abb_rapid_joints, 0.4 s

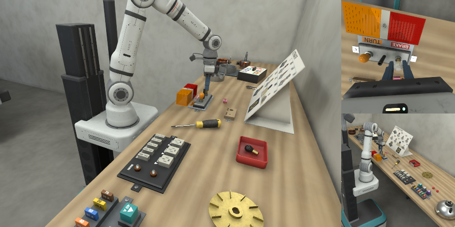R joints -41 11 114 0 55 -155, 394 285 70, 1 0 -100, -27 96 0, 24. Torso joints 368. Base. Camera 609 -700 423, -34 82 -46, 91 40 3
MoveAbsJ [-40.5,10.8,113.9,-0.2,54.9,-155.1], vmax, fine, tool0;
g_MoveTo 23.6;
Set_torso [367.7];
Set_base [0.0,0.0,0.0];

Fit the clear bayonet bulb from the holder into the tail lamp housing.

MoveAbsJ [-40.4,12.1,115.0,-0.2,52.6,-155.2], vmax, fine, tool0;
g_MoveTo 18.7;
Set_base [0.1,0.0,0.0];
